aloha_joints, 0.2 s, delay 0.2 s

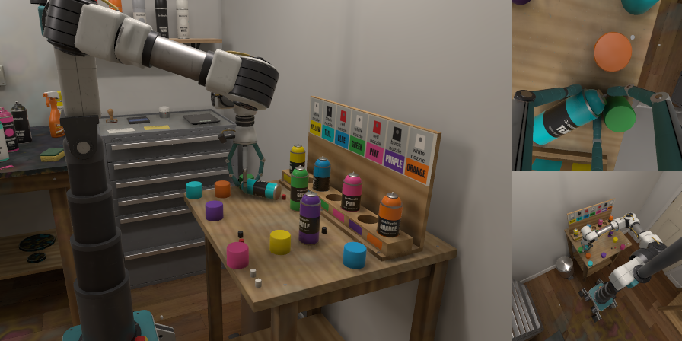R joints 72 27 -101 110 67 -78 18, 474 -14 878, 0 0 -100, 36 93 0, 51, tips 0 -34 200, 23 14 199, -30 18 199. Torso joints 483. Base. Camera 28 -1172 1364, 36 87 -33, 92 -38 1
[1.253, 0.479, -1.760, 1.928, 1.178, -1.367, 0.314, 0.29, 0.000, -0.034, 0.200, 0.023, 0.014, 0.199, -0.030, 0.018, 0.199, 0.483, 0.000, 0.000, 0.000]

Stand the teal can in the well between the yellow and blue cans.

[1.269, 0.486, -1.749, 1.944, 1.195, -1.383, 0.316, 0.28, 0.000, -0.032, 0.199, 0.025, 0.014, 0.199, -0.029, 0.016, 0.199, 0.483, 0.000, 0.000, 0.000]
